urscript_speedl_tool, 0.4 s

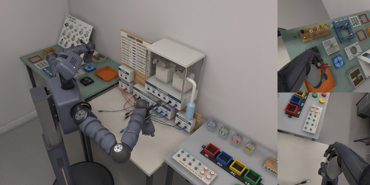R 67 1074 1028, -8 85 51, 42 50 -76, 9, tips 18 30 106, 18 64 108, 7 43 74, -10 40 66, -22 39 60. L -426 1056 1862, 12 59 80, 63 -67 39, 0, tips 16 -36 105, 19 -57 108, 6 -45 63, -10 -43 56, -22 -42 51. Base. Camera 2133, 1 61 79, 100 -1 0

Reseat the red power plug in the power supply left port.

speedl(in_tool([0.000, 0.000, 0.000, 0.00, 0.00, 0.00]), a=5) # right
rq_move(230) # right
set_thumb([0.000, 0.000, 0.000]) # right
set_index([0.000, 0.000, 0.000]) # right
set_middle([0.000, 0.000, 0.000]) # right
set_ring([0.000, 0.000, 0.000]) # right
set_little([0.000, 0.000, 0.000]) # right
speedl(in_tool([0.004, -0.001, 0.000, 0.00, 0.00, 0.00]), a=5) # left
rq_move(255) # left
set_thumb([0.000, 0.000, 0.000]) # left
set_index([0.000, 0.000, 0.000]) # left
set_middle([0.000, 0.000, 0.000]) # left
set_ring([0.000, 0.000, 0.000]) # left
set_little([0.000, 0.000, 0.000]) # left
set_base([0.000, 0.000, 0.000])
